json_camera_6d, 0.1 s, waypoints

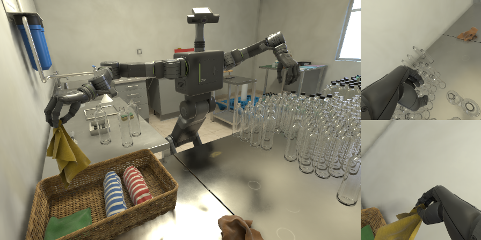R -406 14 635, -31 94 -18, -36 -29 -89, 0, tips 15 47 121, 23 56 125, 3 56 125, -13 51 122, -27 53 109. L 528 -197 978, 4 92 38, -33 -34 88, 31, tips 15 -24 124, 21 -70 125, 4 -70 125, -12 -71 121, -27 -72 110. Base. Camera 604, -4 -92 -38
{"right": {"position": [-0.406, 0.014, 0.635], "rotation": [0.880, 0.205, -0.429, -0.364, -0.289, -0.885], "gripper": 0.000, "thumb": [0.015, 0.047, 0.121], "index": [0.023, 0.056, 0.125], "middle": [0.003, 0.056, 0.125], "ring": [-0.013, 0.051, 0.122], "little": [-0.027, 0.053, 0.109]}, "left": {"position": [0.528, -0.197, 0.978], "rotation": [-0.944, 0.162, -0.288, -0.327, -0.345, 0.880], "gripper": 0.031, "thumb": [0.015, -0.024, 0.124], "index": [0.021, -0.070, 0.125], "middle": [0.004, -0.070, 0.125], "ring": [-0.012, -0.071, 0.121], "little": [-0.027, -0.072, 0.110]}, "base": [0.000, 0.000, 0.000]}

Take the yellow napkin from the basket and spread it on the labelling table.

{"right": {"position": [-0.391, -0.017, 0.613], "rotation": [0.880, 0.198, -0.432, -0.365, -0.300, -0.881], "gripper": 0.000, "thumb": [0.019, 0.066, 0.111], "index": [0.020, 0.040, 0.118], "middle": [0.004, 0.048, 0.121], "ring": [-0.013, 0.051, 0.122], "little": [-0.027, 0.054, 0.109]}, "left": {"position": [0.528, -0.196, 0.977], "rotation": [-0.944, 0.160, -0.289, -0.327, -0.346, 0.879], "gripper": 0.031, "thumb": [0.015, -0.024, 0.124], "index": [0.021, -0.069, 0.125], "middle": [0.004, -0.069, 0.125], "ring": [-0.012, -0.071, 0.121], "little": [-0.027, -0.072, 0.110]}, "base": [0.000, 0.000, 0.000]}
